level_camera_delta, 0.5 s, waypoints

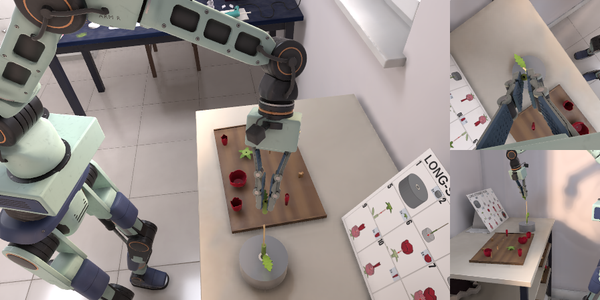R 41 566 390, -11 91 -39, -97 -1 26, 10. Base. Camera 1629, -6 73 68, 100 8 0

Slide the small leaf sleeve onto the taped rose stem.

R496508479500499499498 B500500500
